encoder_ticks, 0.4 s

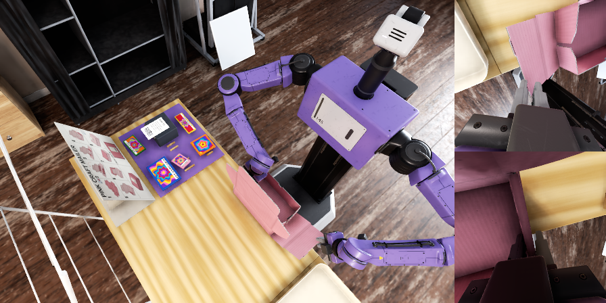R joints 73 37 80 113 -80 -106 113, 392 -125 835, 1 -19 -98, 0 -98 19, 21. L joints 75 83 89 121 -55 -81 30, 383 268 915, -8 -38 -92, -42 -82 38, 13. Torso joints 787. Base. Camera 820 219 2000, -32 -38 -87, -79 61 2
2875,2472,2959,3334,1142,838,3336,21,2905,2993,3056,3428,1421,1131,2386,13,787,0,0,2048

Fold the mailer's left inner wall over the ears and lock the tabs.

2872,2464,2952,3324,1142,834,3338,16,2843,3018,2973,3396,1368,1376,2460,13,787,0,0,2048
